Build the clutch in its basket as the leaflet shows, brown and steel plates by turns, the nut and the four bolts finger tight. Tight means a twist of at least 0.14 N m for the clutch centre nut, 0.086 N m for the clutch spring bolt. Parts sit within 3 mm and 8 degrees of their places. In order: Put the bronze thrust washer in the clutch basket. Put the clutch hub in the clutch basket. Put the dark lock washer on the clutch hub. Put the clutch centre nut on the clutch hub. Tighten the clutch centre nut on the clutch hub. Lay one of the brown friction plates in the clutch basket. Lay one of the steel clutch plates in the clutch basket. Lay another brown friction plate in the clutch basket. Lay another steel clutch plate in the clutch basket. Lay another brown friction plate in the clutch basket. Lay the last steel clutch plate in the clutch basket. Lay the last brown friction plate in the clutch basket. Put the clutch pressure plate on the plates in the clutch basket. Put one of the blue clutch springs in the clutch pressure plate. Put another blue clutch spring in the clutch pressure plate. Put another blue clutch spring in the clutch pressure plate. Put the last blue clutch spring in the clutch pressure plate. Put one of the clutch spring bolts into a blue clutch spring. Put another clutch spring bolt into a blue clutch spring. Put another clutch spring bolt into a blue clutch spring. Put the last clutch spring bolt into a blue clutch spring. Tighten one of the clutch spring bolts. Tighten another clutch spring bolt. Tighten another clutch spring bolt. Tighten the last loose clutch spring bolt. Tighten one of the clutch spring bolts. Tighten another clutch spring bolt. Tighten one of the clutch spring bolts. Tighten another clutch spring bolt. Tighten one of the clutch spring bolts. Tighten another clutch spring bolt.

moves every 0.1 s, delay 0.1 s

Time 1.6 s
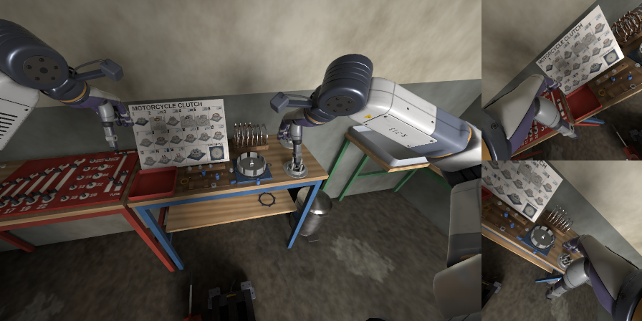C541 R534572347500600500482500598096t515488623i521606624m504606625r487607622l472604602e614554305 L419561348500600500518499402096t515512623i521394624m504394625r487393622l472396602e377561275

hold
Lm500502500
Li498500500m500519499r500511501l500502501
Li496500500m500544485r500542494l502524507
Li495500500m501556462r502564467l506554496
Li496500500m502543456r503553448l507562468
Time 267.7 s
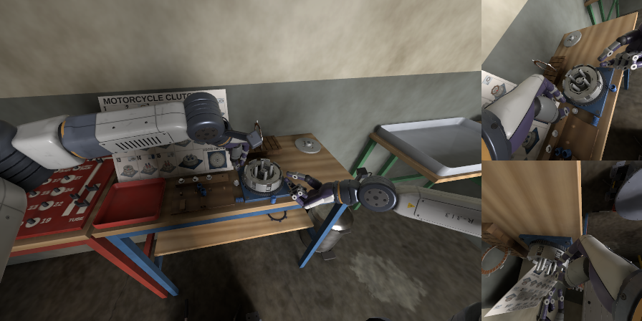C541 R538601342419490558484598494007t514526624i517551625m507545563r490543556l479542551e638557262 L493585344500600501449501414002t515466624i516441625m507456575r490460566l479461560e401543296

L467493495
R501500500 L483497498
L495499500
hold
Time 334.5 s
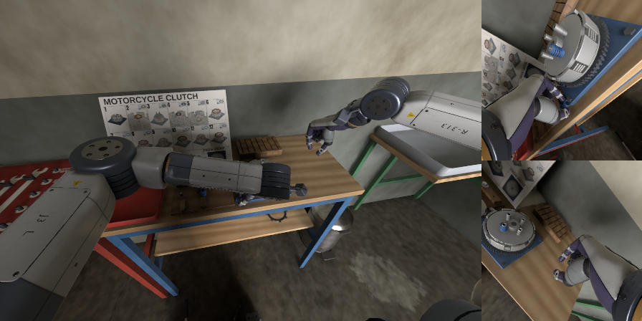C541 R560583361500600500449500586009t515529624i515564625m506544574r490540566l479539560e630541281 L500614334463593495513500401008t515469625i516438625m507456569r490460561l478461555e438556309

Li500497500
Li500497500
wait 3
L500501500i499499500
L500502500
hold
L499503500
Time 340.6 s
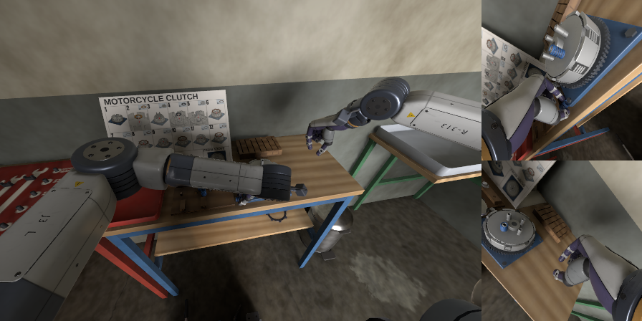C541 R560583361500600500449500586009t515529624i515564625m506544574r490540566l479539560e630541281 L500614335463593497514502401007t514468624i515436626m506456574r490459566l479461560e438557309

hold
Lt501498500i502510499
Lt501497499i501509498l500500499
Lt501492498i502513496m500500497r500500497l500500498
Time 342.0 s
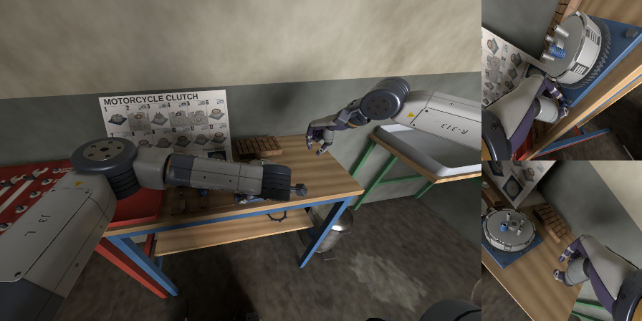C541 R560583361500600500449500586009t515529624i515564625m506544574r490540566l479539560e630541281 L500614335463593497514502401003t515464624i515437627m507456567r490459558l479460553e438557309

L499503498
L499502498m500499498r500499499
L499501498
L499500499i502514496r500499499l500499499
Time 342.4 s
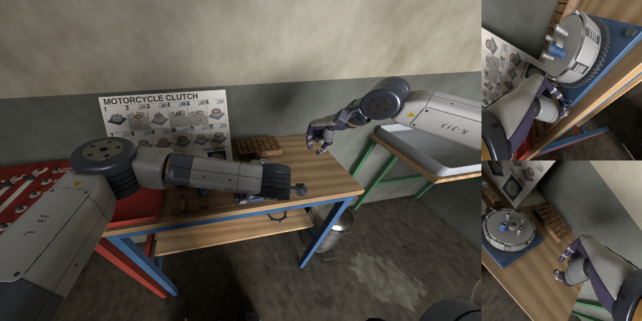C541 R560583361500600500449500586009t515529624i515564625m506544574r490540566l479539560e630541281 L500614334463593496514501401003t515465624i515438626m507456564r490459557l479459552e438557309

L500499500
L500499500t501493498i501510497r500499500l500499500
Lt501494499i501508498m500501502r500500501l500500501
Lm500501503r500500503l501501502
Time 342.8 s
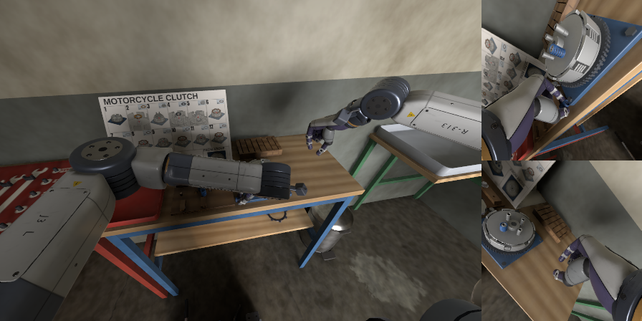C541 R560583361500600500449500586009t515529624i515564625m506544574r490540566l479539560e630541281 L499613334463593495514500401004t515466624i515439626m507455563r490458556l478458551e438557309

Lt501493498m500501504r500501503l501501503
hold
hold
hold
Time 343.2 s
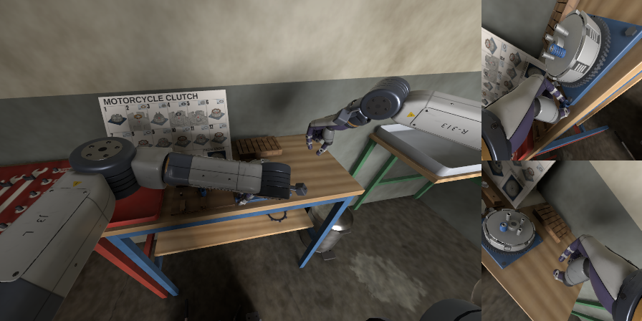C541 R560583361500600500449500586009t515529624i515564625m506544574r490540566l479539560e630541281 L499613334463593495514500401004t515467625i515440626m507456567r490458559l479459554e438557309

L500497500
L500493500
L500487501
L501481501500500499500
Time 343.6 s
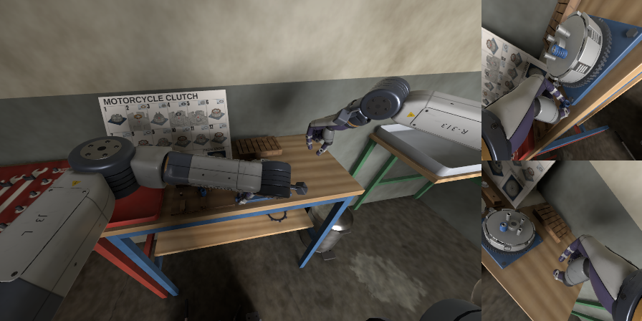C541 R560583361500600500449500586009t515529624i515564625m506544574r490540566l479539560e630541281 L499612334463593495514500401004t515467625i515440626m507456567r490458559l479459554e438556309

L502470504500500496500e495482499
L503461507501500493500e493466497
L505458510501501489500e487457494
L506459511502501484500e481467493
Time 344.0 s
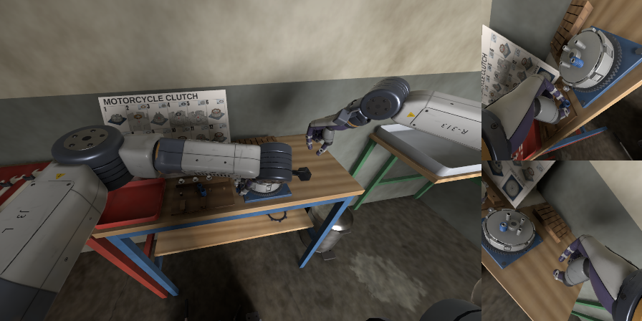C541 R560583361500600500449500586009t515529624i515564625m506544574r490540566l479539560e630541281 L500601336468595495514500401004t515467625i515440626m507456567r490458559l479459554e436548308

L504471511502500477500e467490493
L502487511502500472500
L500496510503501469500
L500500510503501468500t501490497e454540490
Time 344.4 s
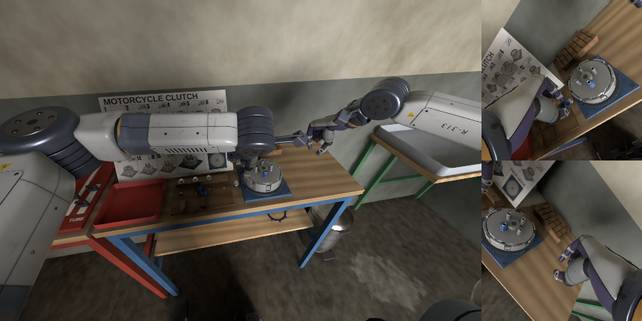C541 R560583361500600500449500586009t515529624i515564625m506544574r490540566l479539560e630541281 L503588340498600499513499401004t515467625i515440626m507456567r490458559l479459554e424542305

Re500499500 L501501509503500467500t501489497i501509498e457547487
L501502509503500467500t501488497m500500499r500500499l500500499e460546483
L501503509504500467500i502511497m500499498r500499498l500500498
L502504510504500467500i502512496m500500497
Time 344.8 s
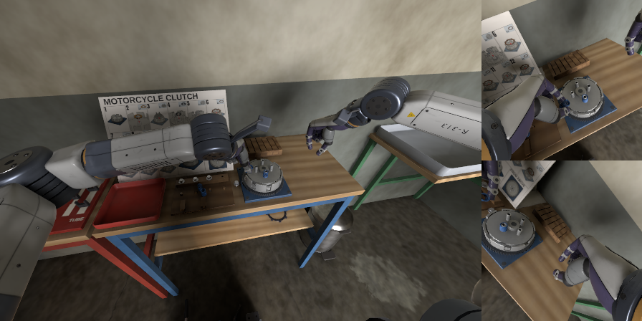C541 R560583361500600500449500586009t515529624i515564625m506544574r490540566l479539560e630541281 L506588345544590503511498401003t515466624i515439627m507456567r490458559l479459554e407559300

L503504510504501467500m500500497r500499498l500499498
L503504510504501467500m500500498
L507506515504500469500e494548478
L510508519504500474500
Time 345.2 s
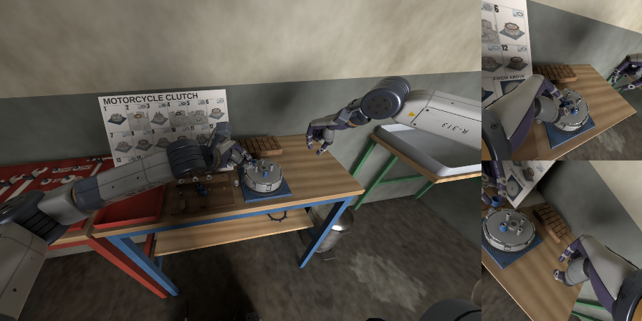C541 R560583361500600500449500586009t515529624i515564625m506544574r490540566l479539560e630540281 L508588349580560507510499400004t515466625i515440626m507456564r490457557l478459552e397579290

L508511514502500484500
L503512505
L501508500t501490497i502509498r499499499
Lt500493498i501507498m500500501r499500500l501500501
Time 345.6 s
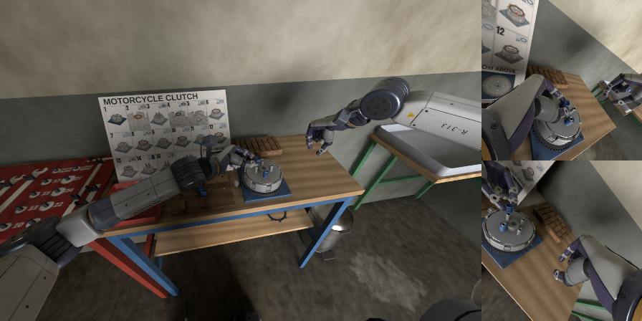C541 R560584361500600500449500586009t515529624i515564625m506544574r490540566l479539560e630541281 L511591354592538509509500400004t515466625i515440626m507455564r490457557l478458551e398592285

Lt500494498m500500502r500501502l501501502
Lt500493498m500501503r500501503
Ll500501502
hold
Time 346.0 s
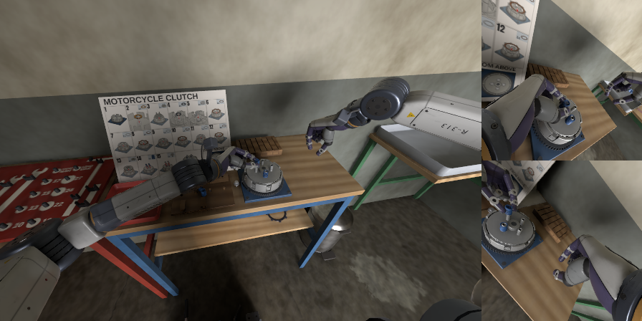C541 R560583361500600500449500586009t515529624i515564625m506544574r490540566l479539560e630541281 L511592354592538509510500400004t515467625i515440626m507456566r490458559l479459553e399593285

hold
L500500501t501492498m499500502r500501501l501500501
L500502502
L499503502
L499503501500500499500
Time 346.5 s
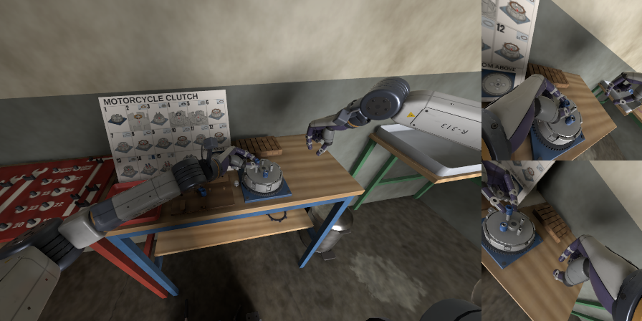C541 R560583361500600500449500586009t515529624i515564625m506544574r490540566l479539560e630541281 L511593354592538509510500400004t515467625i515439626m506457568r490459560l479460555e399593285

L499502500
L500502500
L500502500
L500503500
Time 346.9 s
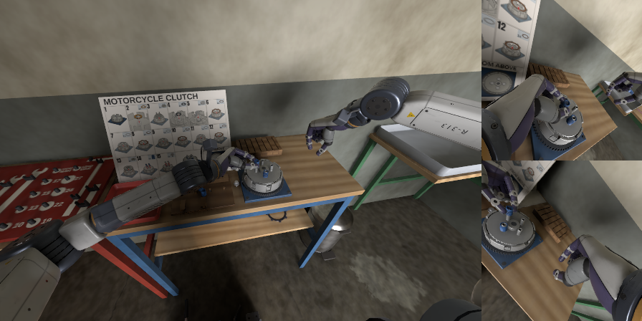C541 R560583361500600500449500586009t515529624i515564625m506544574r490540566l479539560e630541281 L511594355592537509510500400004t515467625i515439626m506456568r490459560l479460555e399594285

L500503500
L500505500
L500505500
L500506500
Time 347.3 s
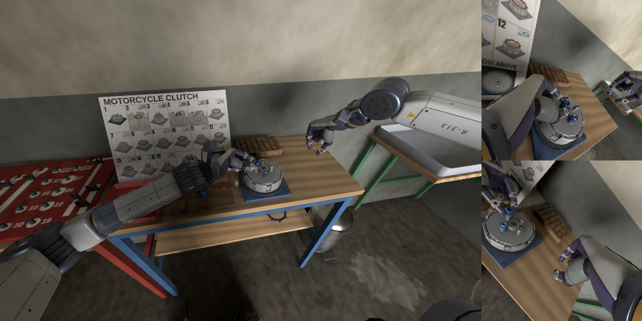C541 R560583361500600500449500586009t515529624i515564625m506544574r490540566l479539560e630541281 L511595355592537509510500400004t515467625i515439626m506456568r490459560l479460555e399594284

L500506500
L500506500
L500504500
hold
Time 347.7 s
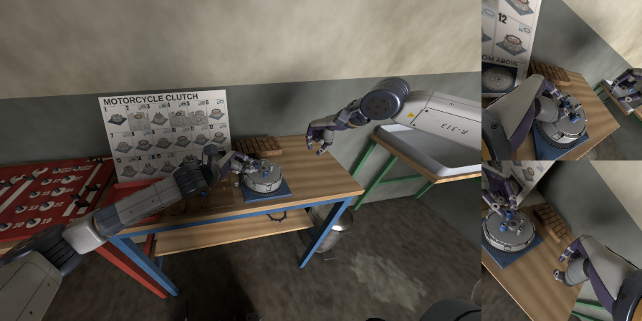C541 R560583361500600500449500586009t515529624i515564625m506544574r490540566l479539560e630541281 L511598355592537509510500400004t515467625i515439626m506456568r490459560l479460555e399596284

hold
hold
Lt500496499i500504499
Lt499500500i500501500
Lt500502500i500498500
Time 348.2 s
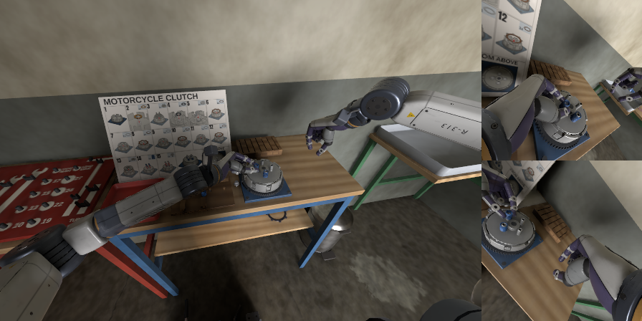C541 R560583361500600500449500586009t515529624i515564625m506544574r490540566l479539560e630541281 L511598355592537509510500400005t515467625i515439626m506456568r490459560l479460555e399596283

Lt500504500i499496500
Lt501507499i500492499m500500502r500500501l500500501
Li499494499r500501503l500501502
Lt500503499i500497499m500500502r500501504l500502503
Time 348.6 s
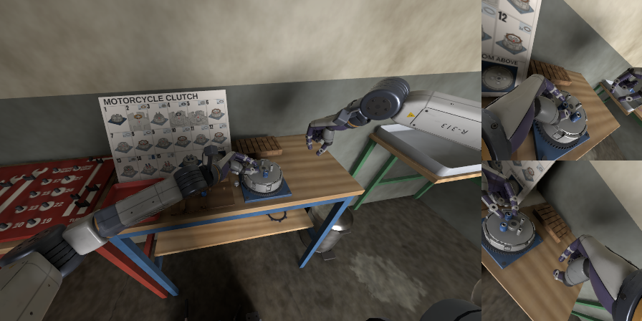C541 R560583361500600500449500586009t515529624i515564625m506544574r490540566l479539560e630541281 L511598355592537509510500400012t515472625i515434626m506456569r490459561l479460555e399596283

Lm500500502r500501503
Lt500499500i500501500m500500502r500500502l500500502
Lm500500502r500500502
L500499500m500500502l501500501
L500497500m500500502l501500501
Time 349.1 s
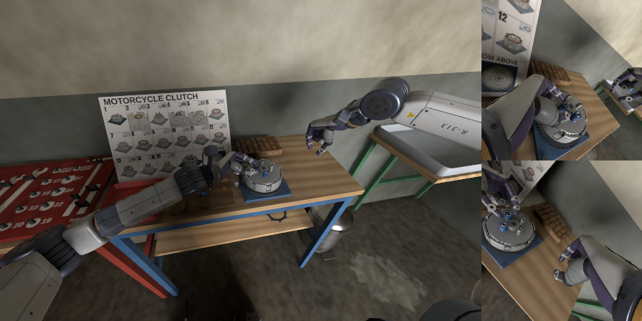C541 R560583361500600500449500586009t515529624i515564625m506544574r490540566l479539560e630541281 L511598355592537509510500400014t515473624i515432625m506457572r490460565l478461559e399596283

L500494500m500500502
L498491500
L496489500
L494489499
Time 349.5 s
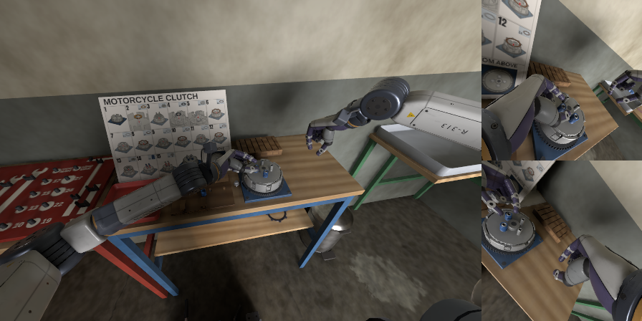C541 R560583361500600500449500586009t515529624i515564625m506544574r490540566l479539560e630541281 L511595355592537509510500400014t515473624i515433625m506457574r490460566l479461559e399595284

L494491499
hold
hold
hold
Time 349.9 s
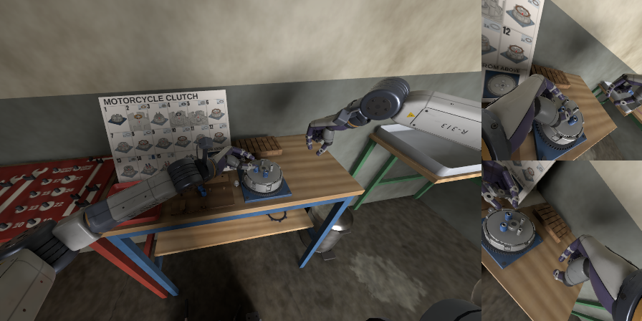C541 R560583361500600500449500586009t515529624i515564625m506544574r490540566l479539560e630541281 L509592354592537509510500400014t515473624i515433625m506457574r490460566l479461559e397593284

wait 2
L496500499503504504500t500501500i500499500
L491501499506509507500e483470503
L484502498509514512500
L479503497510518514500
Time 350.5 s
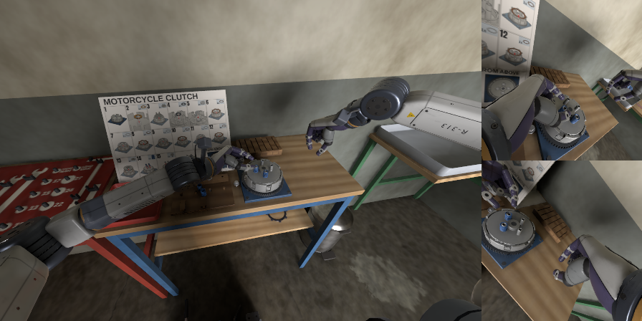C541 R560583361500600500449500586009t515529624i515564625m506544574r490540566l479539560e630541281 L507592354591542505503504400015t515474624i515432625m506457574r490460566l479461559e394587285

L480501497509517513500
L484500499508513510500
L487501499507510509500e497463501
L487501500507510509500e495494496
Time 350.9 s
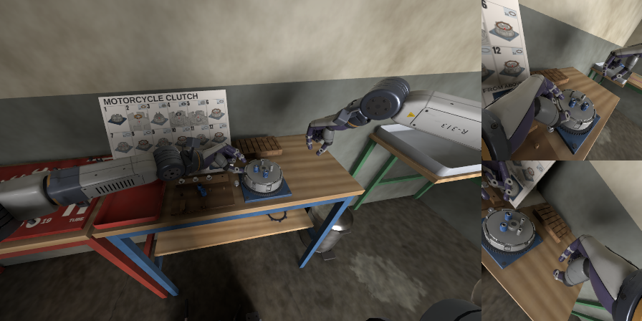C541 R560583361500600500449500586009t515529624i515564625m506544574r490540566l479539560e630541281 L500594352582557492479516404015t515474624i515432625m506457574r490460566l479461559e387561287

L484502497509514512500e495525493
L480502496511519515500e496531493
L477502495513522517500e497517495
L477502494513522517500e499506498
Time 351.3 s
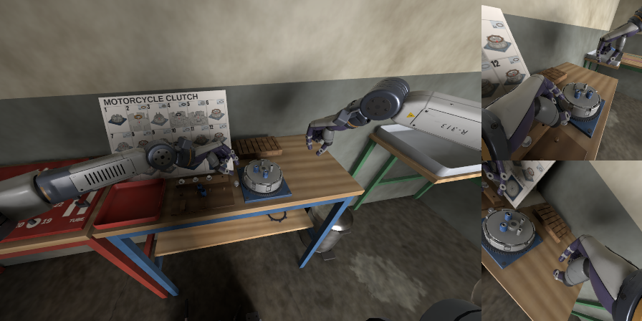C541 R561584361500600500449500586009t515529624i515564625m506544574r490540566l479539560e631541281 L491595351566574484454522414015t515474624i515432625m506457574r490460566l479461559e385566284

L477503494514522518500e500500500
L477504494513522518500e501494502
L478503495513522517500
L478503495513521517500
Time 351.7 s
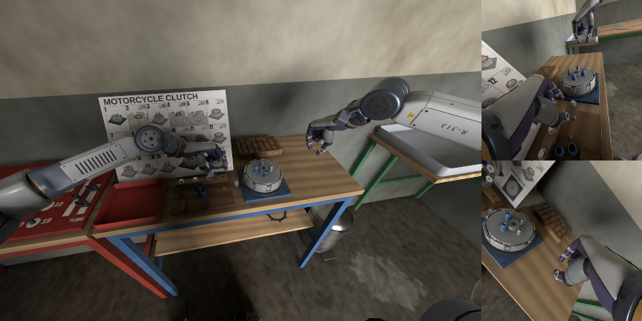C541 R560583361500600500449500586009t515529624i515564625m506544574r490540566l479539560e630541281 L481597348542589482427522435015t515474624i515432625m506457574r490460566l479461559e385565284

L478503494513521517500
L477504493513521518500
L479506493512520516500
L481507494510518514500
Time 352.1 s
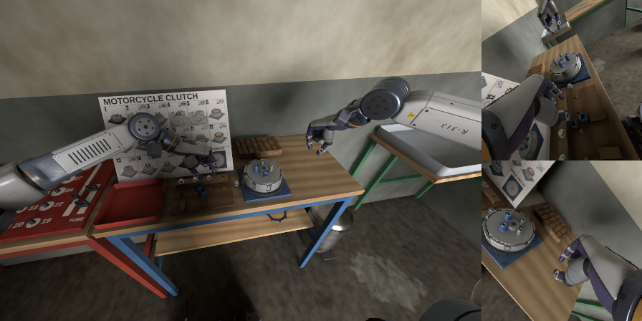C541 R560583361500600500449500586009t515529624i515564625m506544574r490540566l479539560e630541281 L470599346511599493406509467015t515474624i515432625m506457574r490460566l479461559e385561284

L488509496506512510500e499495499
L495511499503505505500e500498500
L500508500
hold
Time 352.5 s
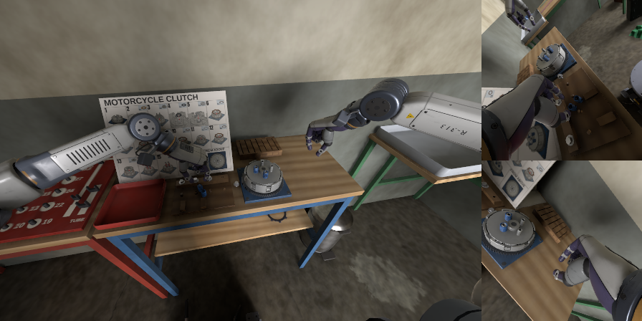C541 R560584361500600500449500586009t515529624i515564625m506544574r490540566l479539560e630541281 L465604345499600501402499482015t515474624i515432625m506457574r490460566l479461559e385561284

hold
hold
hold
L500503500
L500507499
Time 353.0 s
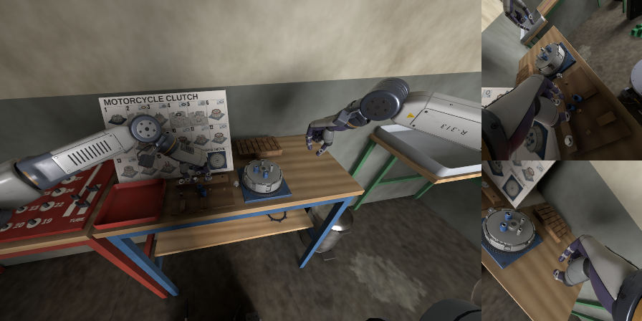C541 R560584361500600500449500586009t515529624i515564625m506544574r490540566l479539560e630541281 L465604345499600500402500482015t515474624i515432625m506457574r490460566l479461559e385561284

L500510499500500499500
L500511499
L500511500
L500509500
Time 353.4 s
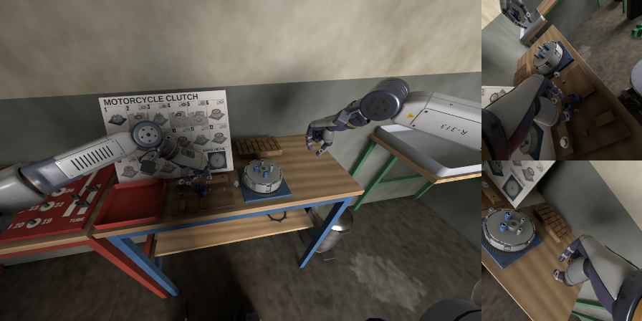C541 R560584361500600500449500586009t515529624i515564625m506544574r490540566l479539560e630541281 L465608344500600500402500482015t515474624i515432625m506457574r490460566l479461559e384563284

L500507500
L500504500
L500502500
hold
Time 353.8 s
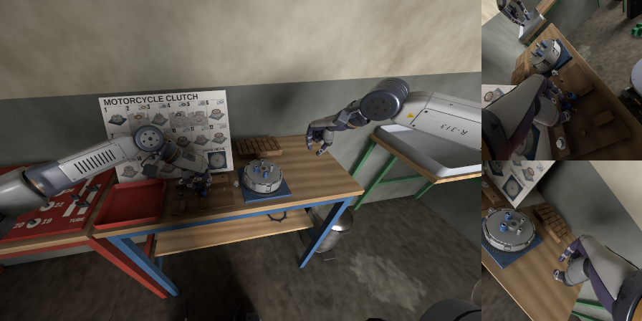C541 R560584361500600500449500586009t515529624i515564625m506544574r490540566l479539560e630541281 L465610344500600500402500482015t515474624i515432625m506457574r490460566l479461559e384564284

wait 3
Lt500496500i500505500
hold
Lt500496500i500505500
Lt500497500i500506500
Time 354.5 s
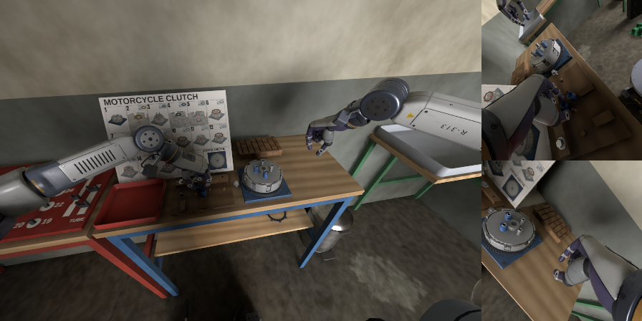C541 R560584361500600500449500586009t515529624i515564625m506544574r490540566l479539560e630541281 L465610344500600500402500482011t515472624i515435626m506457574r490460566l479461559e384564284

Lt500497500i501506500
Lt500497500i501506500
Lt500501500i500502499
Lt500496499i500506498m500500499r500500499l500500499
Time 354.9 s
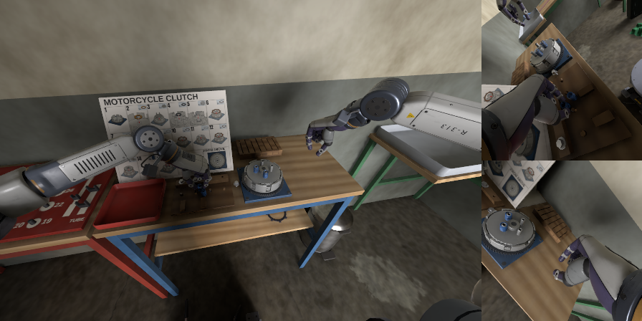C541 R560584361500600500449500586009t515529624i515564625m506544574r490540566l479539560e630541281 L465610344500600500402500482006t515469624i516440626m506457574r490460566l479461559e384564284

Lt501492498i501509497m500500497r500500497l500500497
Lt501491498i501508498l501500497
Lt501490498m500500497r500500497
Lm500500497r500500497l501499497
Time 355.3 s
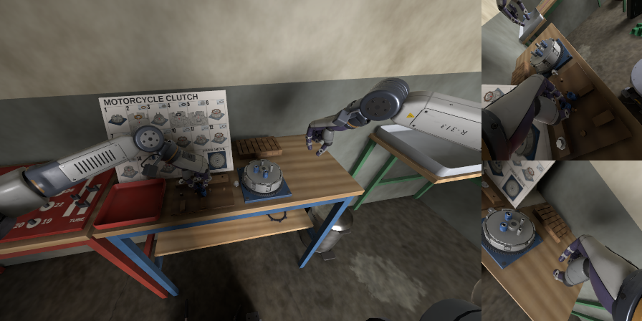C541 R560584361500600500449500586009t515529624i515564625m506544574r490540566l479539560e630541281 L465610344500600500402500482005t515469624i516442625m506457572r490460563l479461557e384564284

Li501508497m500500497
Lt500493498i501507498m500500497r500500497
Lt500496499i501505499m500500497r500499497l500499498
Li501504499r500499499
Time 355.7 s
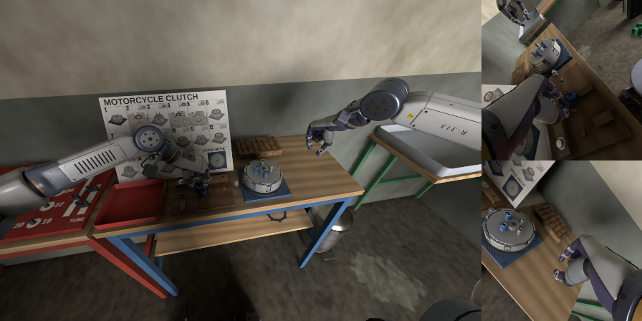C541 R560584361500600500449500586009t515529624i515564625m506544574r490540566l479539560e630541281 L465610344500600500402500482005t516468624i516441626m506456568r490460560l479460554e384564284

L500497500t500496499r500498500l500499500
L501493500l500500501
L503488501
L507485502m500500501r500500501l500501501
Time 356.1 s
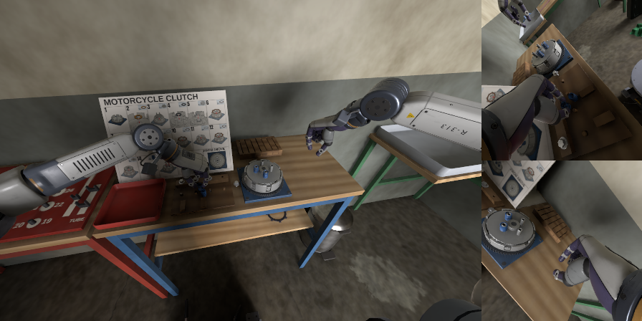C541 R560584361500600500449500586009t515529624i515564625m506544574r490540566l479539560e630541281 L466608344500600501402500482005t516469624i516441626m506456567r490458560l479459554e385563284

L519483506499499500500e512490512
L532483510e522488520
Re500502500 L545482515500499500500e532487527
L552482518e539486529
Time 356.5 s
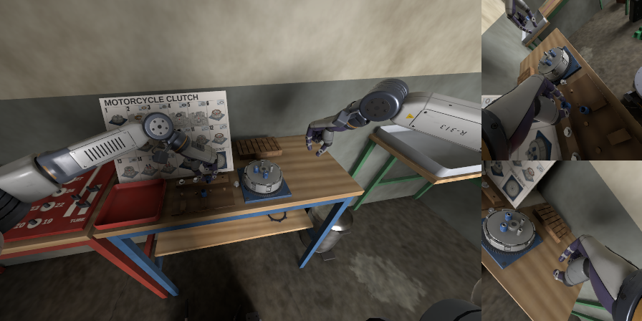C541 R560584361500600500449500586009t515529624i515564625m506544574r490540566l479539560e630541281 L475602347500600500402500481005t516469624i516441626m506456568r490458560l479460554e390561289

L556482518500499500500
L556481518500498500500
L556482518
L555482518501499500500t500495498i500506498e553487519
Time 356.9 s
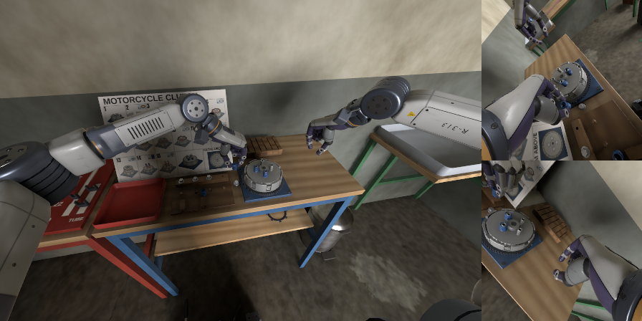C541 R560583361500600500449500586009t515529624i515564625m506544574r490540566l479539560e630540281 L498593355500600499402500479005t516469624i516441626m506456568r490458560l479460554e408554301

L551485517501499500500t501494498i501507498m500500499r500500499l500499499e551486514
L545490515t501493498m500500498r499500498
L528499509501499500500t500492498i501508498r499499497l500499498
L510506504t500491498i501508497m500500497l500499498
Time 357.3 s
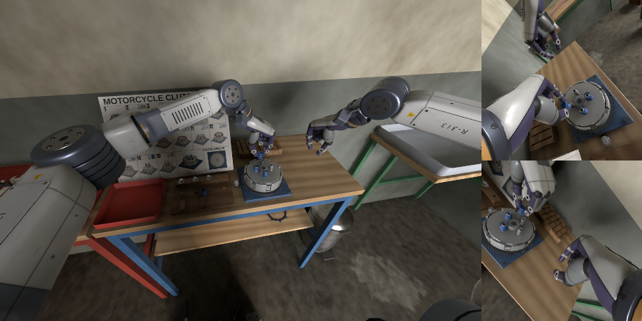C541 R560583361500600500449500586009t515529624i515564625m506544574r490540566l479539560e630540281 L519588362500600500403499478005t516469624i516441626m506456566r490458559l478459553e432549308

L500507501t500493499i501507498m500499498r500499498
Lt500496499i501504498
Li500504499m500500501r500500501l501501501
Lm500501503r500501502l501501502
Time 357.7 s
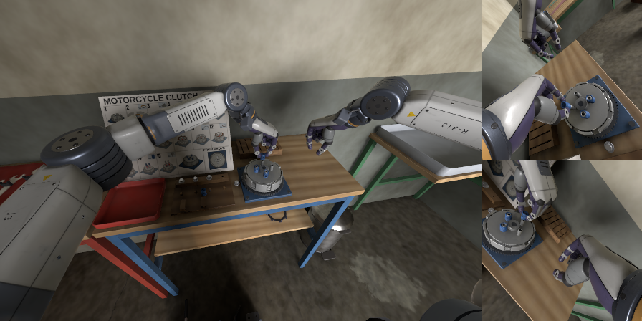C541 R561583361500600500449500586009t515529624i515564625m506544574r490540566l479539560e630540281 L519590362500600500403500477006t516469624i516441625m507455564r490457557l478458552e433550308

Lr500501503
hold
hold
hold
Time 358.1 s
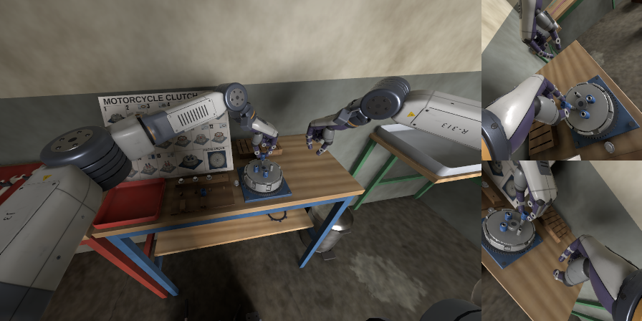C541 R560583361500600500449500586009t515529624i515564625m506544574r490540566l479539560e630541281 L519590362500600500403500477005t516469624i516441626m507456567r490458560l479459554e433550308

L500500500
L499501500500500499500
L499503500500500498500
L499504500
L499503500500500499500
L500502500
